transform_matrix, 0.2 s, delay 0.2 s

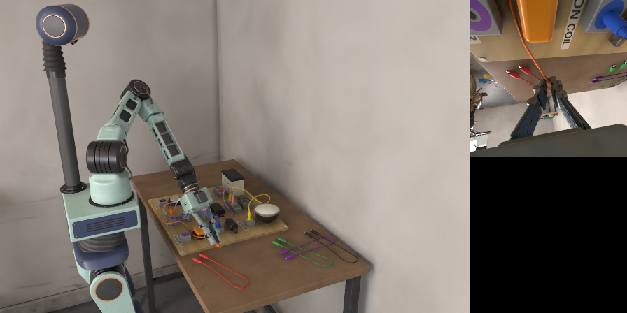R 345 -128 59, 18 -66 -73, 96 28 -1, 11. Base. Camera -136 -1404 873, 38 86 -35, 91 -41 -1
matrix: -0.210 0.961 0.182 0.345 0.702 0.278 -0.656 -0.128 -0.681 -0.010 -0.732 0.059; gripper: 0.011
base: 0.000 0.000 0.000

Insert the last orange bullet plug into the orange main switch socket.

matrix: -0.155 0.982 0.109 0.356 0.774 0.189 -0.605 -0.125 -0.614 -0.010 -0.789 0.102; gripper: 0.000
